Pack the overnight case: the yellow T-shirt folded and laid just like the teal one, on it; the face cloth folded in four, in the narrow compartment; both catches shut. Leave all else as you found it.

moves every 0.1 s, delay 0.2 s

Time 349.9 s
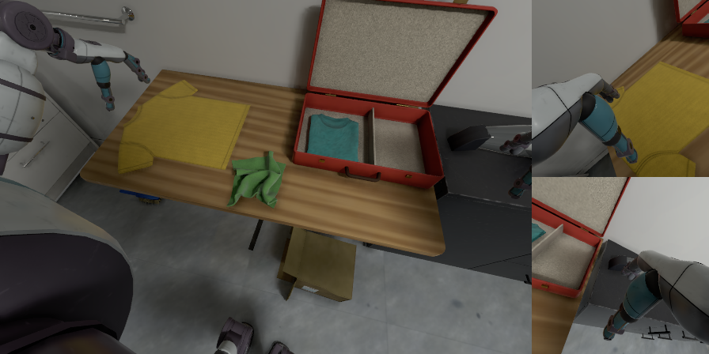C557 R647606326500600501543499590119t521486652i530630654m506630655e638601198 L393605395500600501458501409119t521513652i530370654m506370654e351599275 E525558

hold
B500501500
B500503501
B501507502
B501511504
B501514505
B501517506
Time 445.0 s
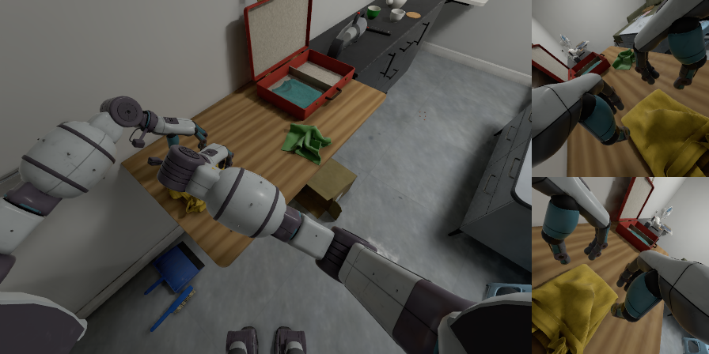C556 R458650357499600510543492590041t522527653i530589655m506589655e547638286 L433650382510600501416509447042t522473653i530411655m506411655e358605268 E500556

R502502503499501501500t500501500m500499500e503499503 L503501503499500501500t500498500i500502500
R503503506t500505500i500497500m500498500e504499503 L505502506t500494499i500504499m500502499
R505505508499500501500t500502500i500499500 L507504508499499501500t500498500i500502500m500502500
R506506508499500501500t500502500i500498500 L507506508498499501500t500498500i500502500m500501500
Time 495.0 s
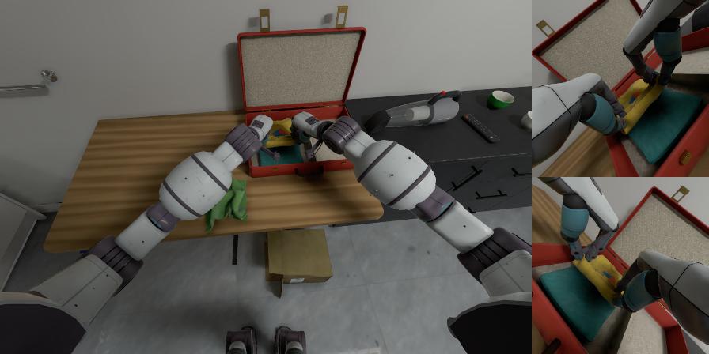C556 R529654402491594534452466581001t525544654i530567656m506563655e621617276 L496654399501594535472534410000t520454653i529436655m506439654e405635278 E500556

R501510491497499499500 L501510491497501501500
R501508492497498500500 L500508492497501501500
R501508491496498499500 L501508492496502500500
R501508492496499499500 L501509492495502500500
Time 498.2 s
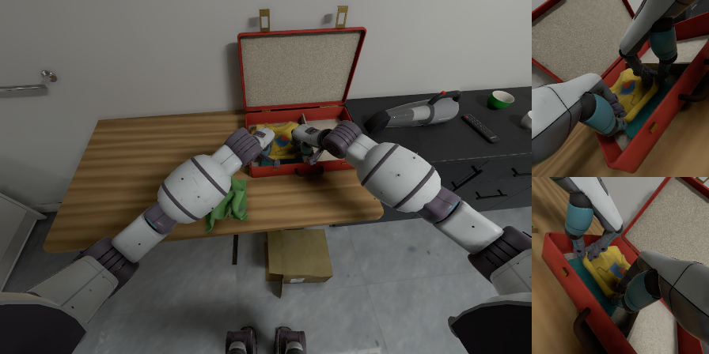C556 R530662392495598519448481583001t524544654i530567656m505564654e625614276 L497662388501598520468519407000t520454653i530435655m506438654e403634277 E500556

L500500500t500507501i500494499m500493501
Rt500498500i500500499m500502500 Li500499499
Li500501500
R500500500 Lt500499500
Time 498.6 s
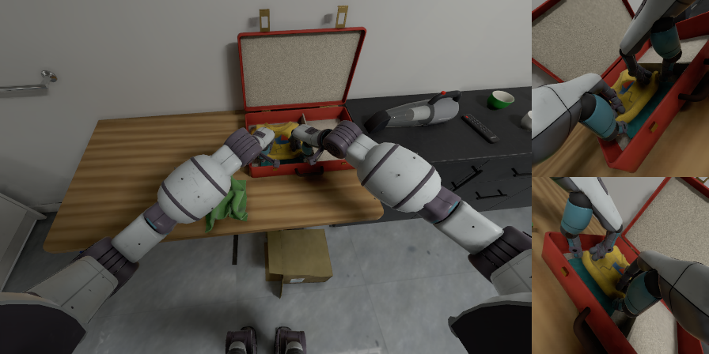C556 R530662392495598519448481583021t521538653i530580655m505579655e625614276 L497662388501598519468519407021t521462653i530421655m506422654e403634277 E500556

hold
R500499500 L500499500
R500498499
R500498499 L500498500
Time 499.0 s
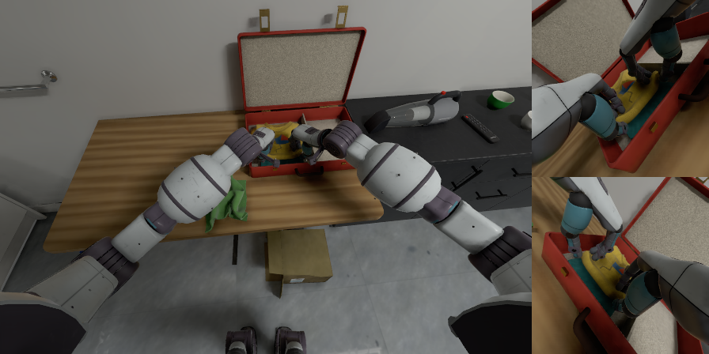C556 R530662392495598519448481583020t521538653i530579654m506579654e625614276 L497662388501598519468519407020t521462653i530421655m506422655e403634277 E500556

R500498499 L500498499
R500496499 L500496499
R500493499 L500494498
R500491498e505493502 L500491498
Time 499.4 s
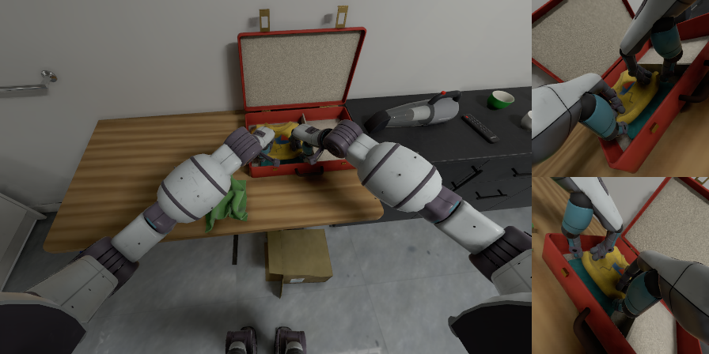C556 R530661391495598519448481583020t521538653i530579654m506579654e625614276 L497661388501598520468519407020t521462653i530422655m506422655e403634277 E500556

R501488498e506492502 L500488497
R502486498 L499486497
R502487496 L499487496
R502487496499500500500 L498487496
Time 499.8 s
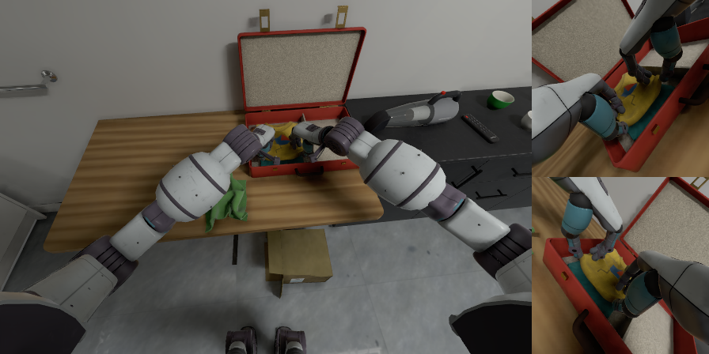C556 R530657391495598519448481583020t521538653i530579654m506579654e627612277 L497657387501598520468519407020t521462653i530422655m506422655e403633278 E500556

R503485497 L498485496499499500500
R504486497499501500500 L496486496499498500500e496496504
R506486496498502500500 L495486496499498499500
R508486496498502501500 L493485495499498500500
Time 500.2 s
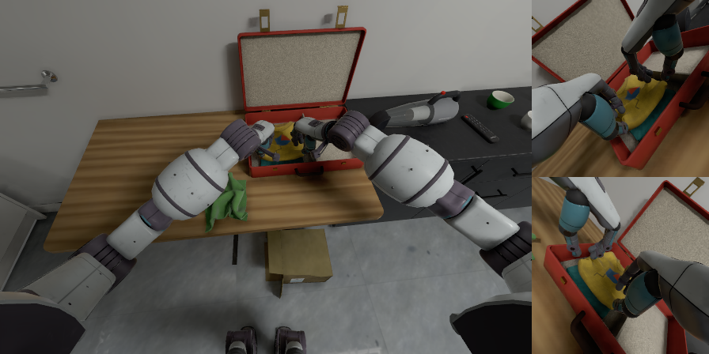C556 R531651390495598519448481583020t521538653i530579654m506579654e629609277 L496651386501598519468519407020t521462653i530422655m506422655e402632279 E500556

R510485496499502500500 L492485494498498500500
R510485496499502500500 L492485493
R511484496498502500500 L490484493499499499500
R510487497 L491486495499499499500
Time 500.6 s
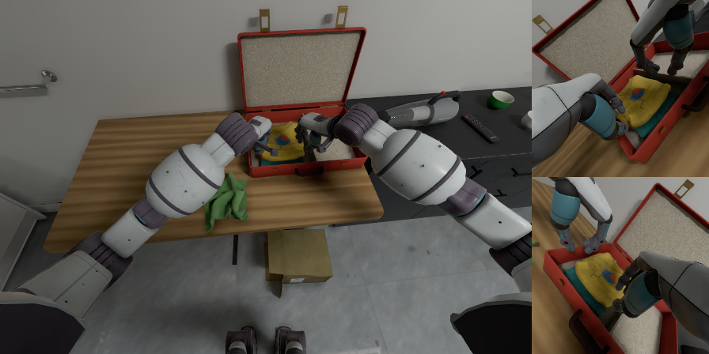C556 R534645388495598517450483585020t521538653i530579654m506579654e632607276 L494645383501598518471517406020t521462653i530422655m506422655e400631279 E500556

R505493498 L495493497499499500500
L499499499
hold
hold
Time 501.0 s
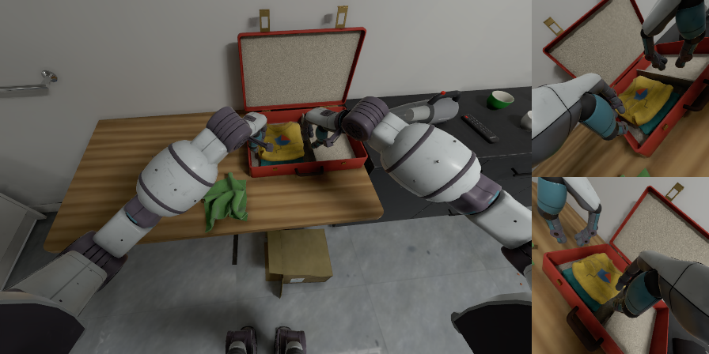C555 R538640387495599516452484586020t521538653i530579654m505579654e635604276 L491640381502599517473517405020t521462653i530422655m506422655e397630279 E500556

hold
hold
hold
R500499499
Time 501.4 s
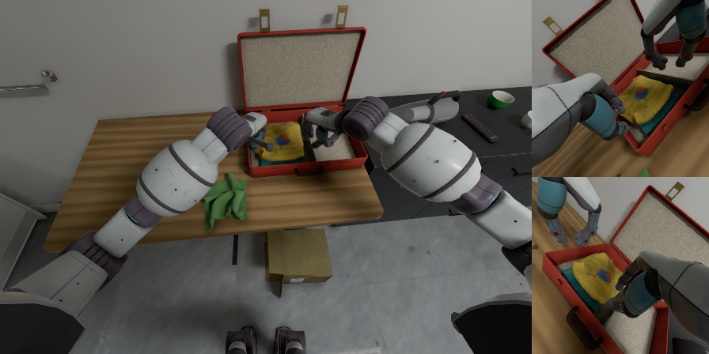C556 R538640386495599515452484586020t521538653i530579654m505579654e634604275 L491640381502599516473516405020t521462653i530422655m506422655e397630279 E500556

hold
R500500500
hold
R499500500t500498500i500502500m500502500 L499500499t500501500i500499500m500499500
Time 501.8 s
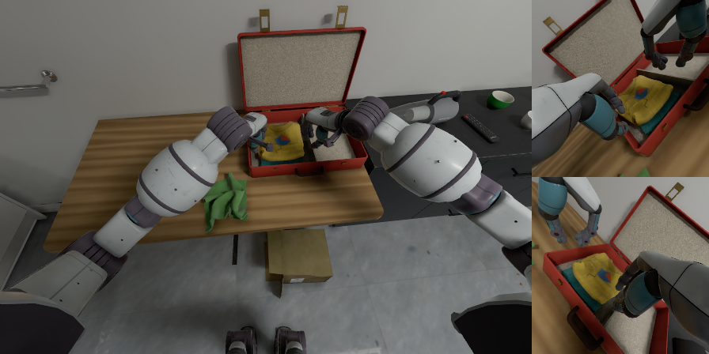C556 R538640386495599515452484586020t521538653i530579654m505579654e635604275 L491640381502599516473516405020t521462653i530422655m506422655e397630279 E500556

R495500496t500494500i500505500m500505500 L495500496t500505500i500496500m500495500
R490500491499499500500t500493500i500506500m500506500 L489500492499501500500t500507500i500494500m500493500
R486500486 L484500488498502500500
R483499484499498500500 L482500486i500497500
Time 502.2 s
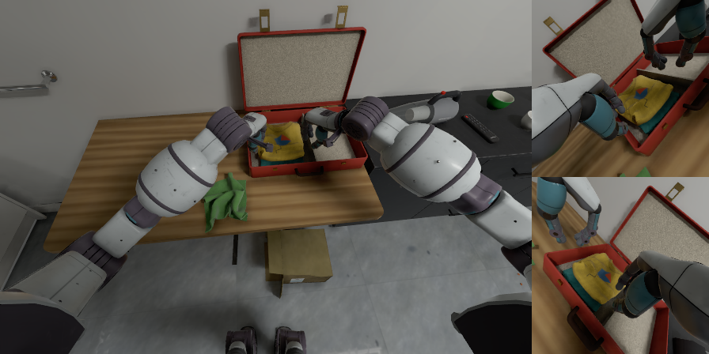C556 R537640386495599515452484586024t521536653i530580654m505580654e634604275 L490640380502599516473516405022t521463653i530420655m506421655e397630279 E500556

R481500483498497500500 L480500484498502500500
R481500482498497499500 L479500483498502500500
R480499481498498499500 L478500482498503500500
R478500479498498499500 L477501480498503500500e472489483
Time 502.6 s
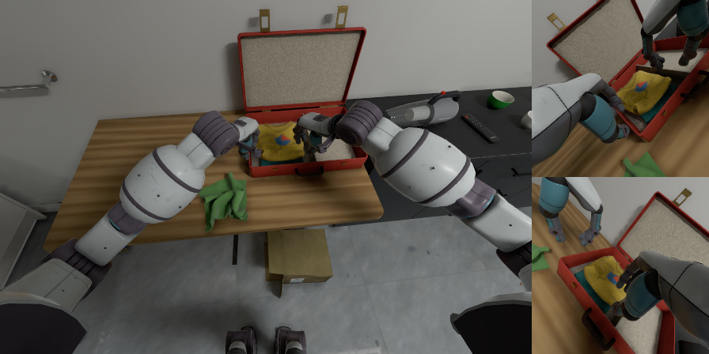C555 R531640379495599513449486585033t521531653i530585654m505585654e633606275 L483640375502599514470514406033t521469653i530415655m506415655e389629274 E500556

R476500478498497500500 L477500479498503500500e471488483
R476500477498496500500 L477500477497503500500e471487481
R477501476497496499500 L476501477497503500500
R477499477497497499500 L476499477498503500500
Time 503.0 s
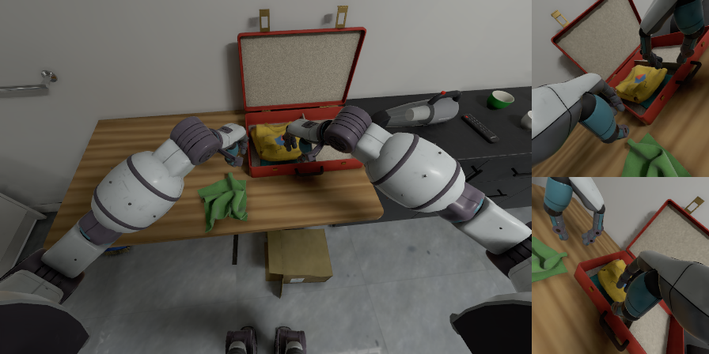C556 R522640371495599511446488584033t521531653i530585654m505585654e630609276 L474640367502599512467512407033t521469653i530415655m506415655e378625266 E500556

R475500476497497500500 L477501475497503500500
R475500476498497500500 L477500475497503500500
R476500476498497499500 L478500475497503500500
R476502475498497499500 L479501475498503500500
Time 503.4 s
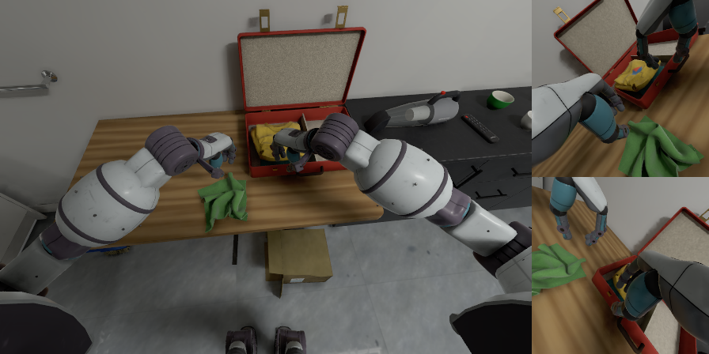C556 R512640361495600507442492581033t521531653i530585654m505585654e626612277 L464641357503600509463509408033t521469653i530415655m506415655e366619257 E500556

R477505476498497498500 L480504475497503501500
R477507477498497498500e487509505 L481505475497503501500
R478508478498498499500 L482508476498502501500
R479509479498498499500 L484510476498502501500
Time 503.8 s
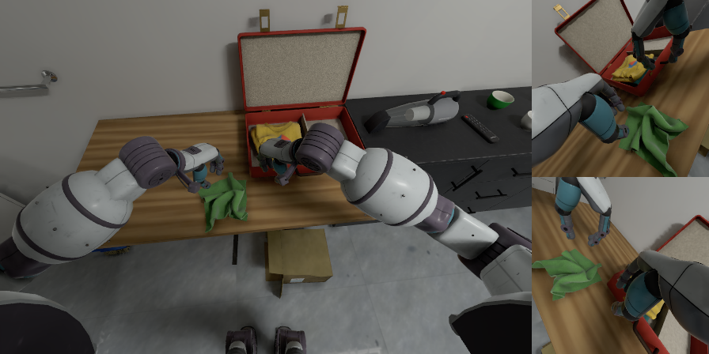C556 R502641351497600504439495579033t521531653i530585654m505585654e620616279 L455641346502600506458506409033t521469653i530415655m506415655e355610247 E500556

R480510479498498499500 L485511477498502501500
R482510481499498499500 L486511478498503500500
R483510482499498499500 L487511480498502500500
R485510484499498499500 L489510482498502501500
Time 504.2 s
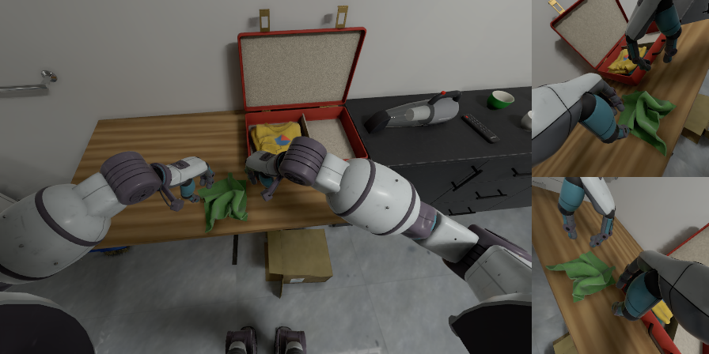C556 R493645341498600502436498577033t521531653i530585654m505585654e614620279 L448645336501600503456503410033t521469653i530415655m506415655e347602238 E500556

R487509485499498499500 L491510484
R489508487 L492509485498501500500
R493504493499499500500 L495505490499501500500
hold
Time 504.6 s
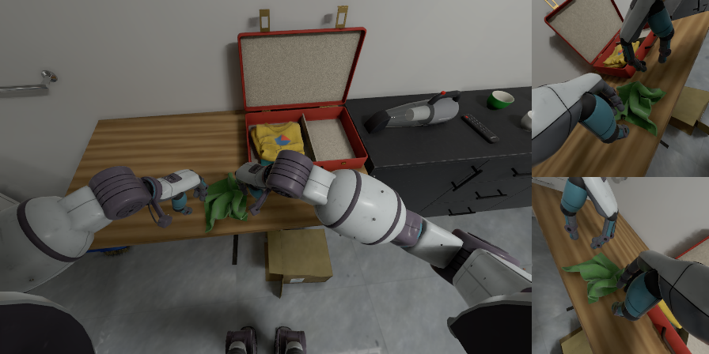C556 R487649334500600501434500575033t521531653i530585654m505585654e610624278 L443649328500600501453501412033t521469653i530415655m506415655e341594231 E500556

R500500500
hold
L500500501t500499500i500501500m500501500
L502498506500502500500
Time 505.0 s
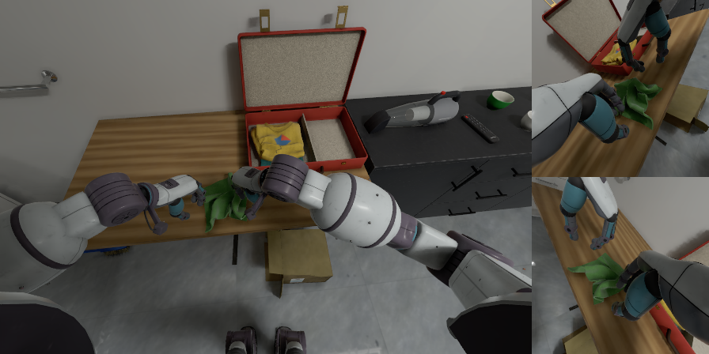C555 R485650332500600500434500575033t521531653i530585654m505585654e608625278 L442650325500600500452500412033t521469653i530415655m506415655e340592229 E500556

L505496513500504500500
L507495518500506500500
L508494521499507500500
L509493523500508500500
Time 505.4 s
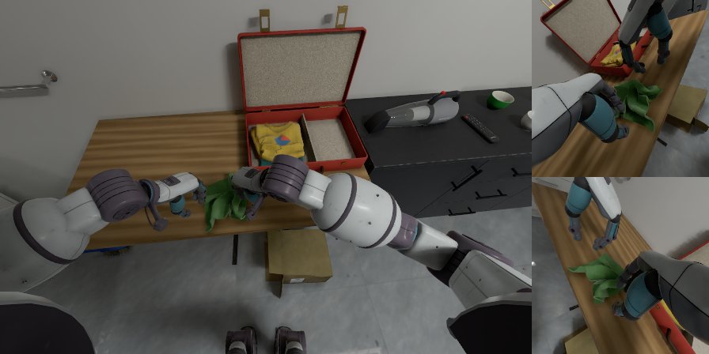C555 R485650332500600500434500575033t521531653i530585654m505585654e608625278 L443649328500600500450500414032t521468653i530416655m506416655e341593232 E500556

L510493524500508500500
L512493524500509500500
L512493526500510500500
L514493528500510499500
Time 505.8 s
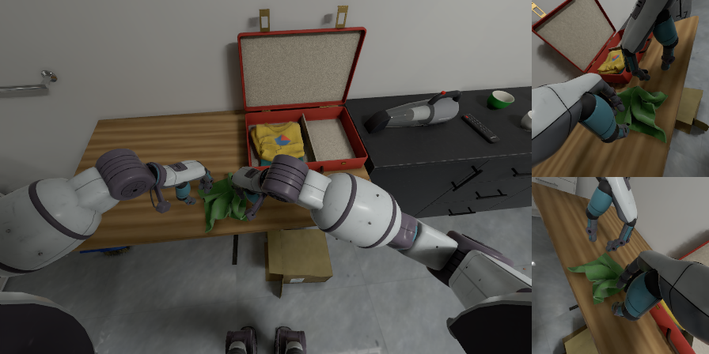C556 R485650332500600500434500575033t521531653i530585654m505585654e608625278 L446647337500600500441500420032t521468653i530416655m506416655e344597241 E500556

L515494529500510499500
L516495529500510500500
L517496529500511500500
L519497530500511500500
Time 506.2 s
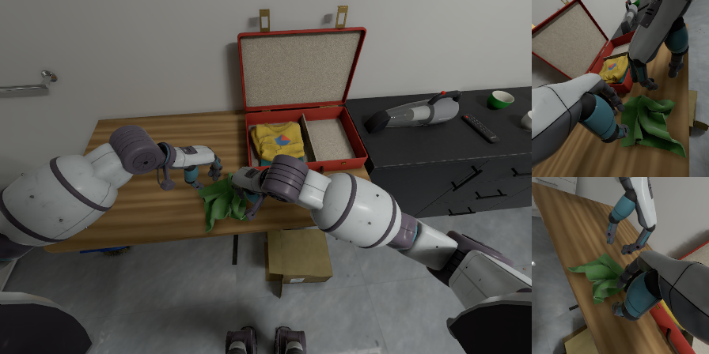C556 R485650332500600500434500575033t521531653i530585654m505585654e608625278 L452644348500600500430500429032t521468653i530416655m506416655e350601254 E500556

L520498530500511499500
L522499530500510499500
L524500531500510500500
L527500532501510500500
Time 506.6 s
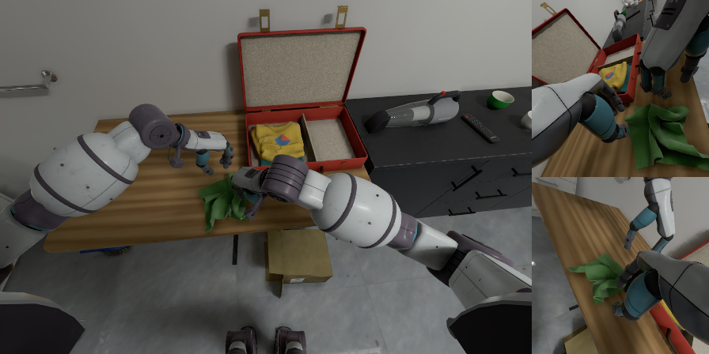C556 R485650332500600500434500575033t521531653i530585654m505585654e608625278 L460643360500600500419500441032t521468653i530416655m506416655e358605268 E500556

L528500532501509500500
L529501532500509500500
L530501531500509500500
L529501530501509500500
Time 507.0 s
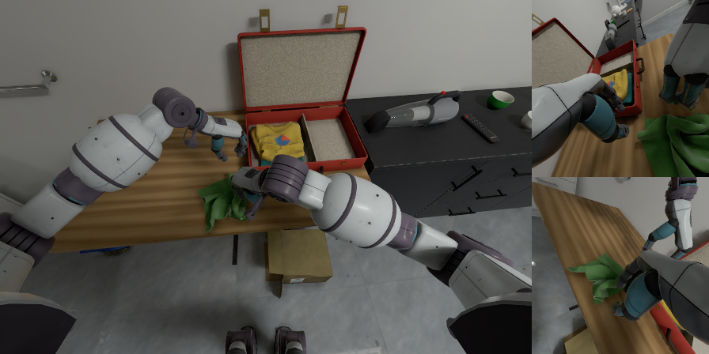C556 R485650332500600500434500575033t521531653i530585654m505585654e608625278 L470643374500600500412500453032t521468653i530416655m506416655e371608283 E500556

L528501528501509500500
L527502526501509500500
L525502524500509499500
L521503522500509499500
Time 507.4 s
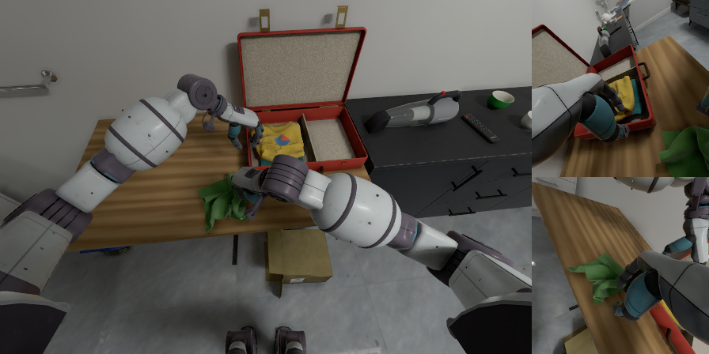C556 R485650332500600500434500575033t521531653i530585654m505585654e608625278 L482644386500600500406500465032t521468653i530416655m506416655e384608297 E500556

L518503520501509500500
L515506517501507500500
L513509514500505500500
L510517511500504500500
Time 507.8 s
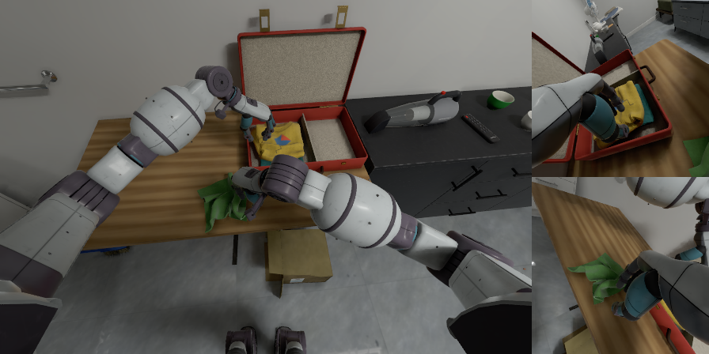C556 R485650332500600500434500575033t521531653i530585654m505585654e608625278 L492645395500600500402500478032t521468653i530416655m506416655e396607307 E500556

L508524509501503500500
L504527505501502500500
L502524502
L500520501
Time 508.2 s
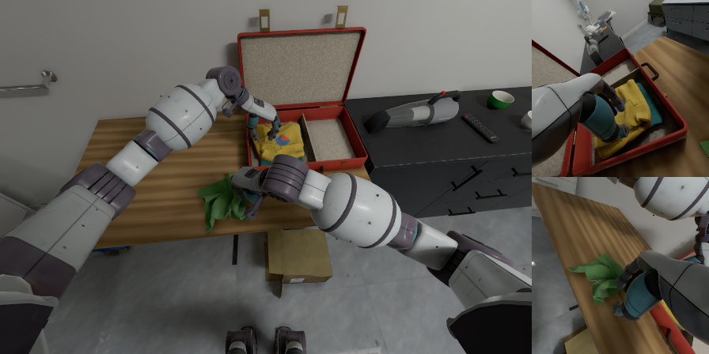C556 R485650332500600500434500575033t521531653i530585654m505585654e608625278 L496652401500600499401500485032t521468653i530416655m506416655e404607311 E500556

L499518500
L500511500
hold
hold
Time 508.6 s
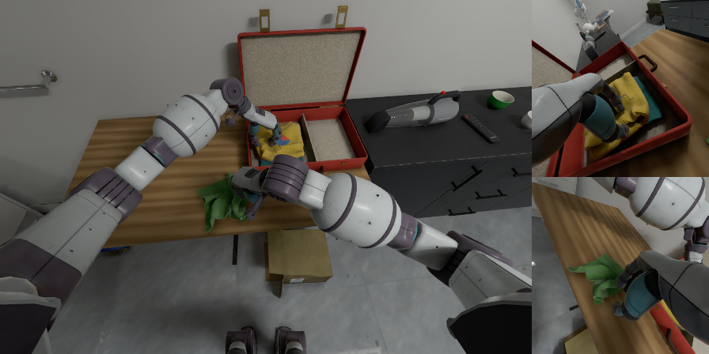C556 R485650332500600500434500575033t521531653i530585654m505585654e608625278 L497661401500600500401500485032t521468653i530416655m506416655e407610309 E500556

hold
L498502499t500498500i500501500m500502500
L497502499t500495500i500505500m500505500
L497502500m500506500
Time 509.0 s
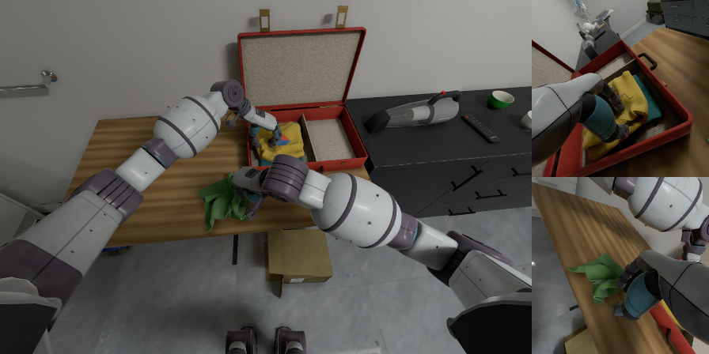C556 R485650332500600500434500575033t521531653i530585654m505585654e608625278 L497662401500600500401500485032t521468653i530416655m506416655e407610309 E500556

L498500500t500495500i500505500m500506500
L497500500t500496500i500505500m500506500
L497500500t500496500i500505500m500506500
Lt500496500i500505500m500506500
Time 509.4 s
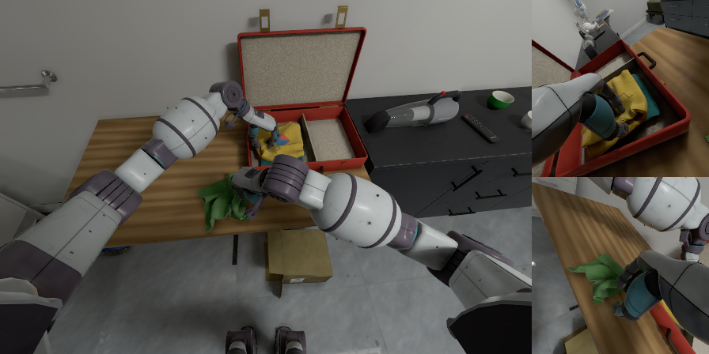C556 R485650332500600500434500575033t521531653i530585654m505585654e608625278 L496662401500600500401500485022t521463653i530421655m506422655e406610309 E500556

Lt500495500i500506500m500506500
Lt500495500i500506500m500506500
Lt500495500i500506500m500506500
Lt500495500i500506500m500507499
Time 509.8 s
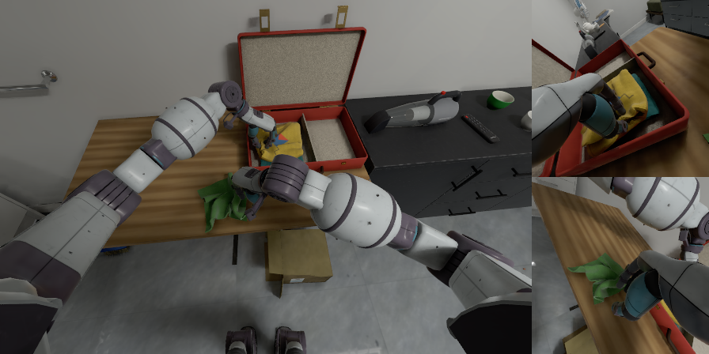C556 R485650332500600500434500575033t521531653i530585654m505585654e608625278 L495662401500600500401500485011t522459653i530427655m506428655e406610309 E500556

Lt500495500i500506500m500507499
Lt500494499i500507499m500507499
Lt500493499i500507498m500505499
Lt500493498m500503498
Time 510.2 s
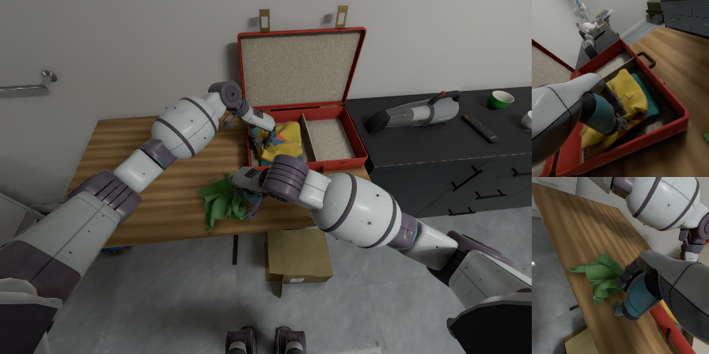C556 R485650332500600500434500575033t521531653i530585654m505585654e608625278 L495662401500600500401500485001t522455654i530432656m506435655e406610309 E500556

Lt500489497i499508498m501504498
Lt501485495i499510497m501505497
hold
L499498499
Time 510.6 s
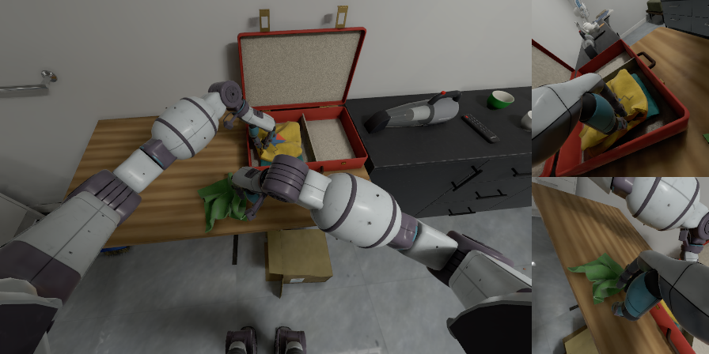C556 R485650332500600500434500575033t521531653i530585654m505585654e608625278 L495662401500600500401500485000t521455654i530435655m505436655e406610309 E500556

L499495498
L499493498
L499492497
L498494496
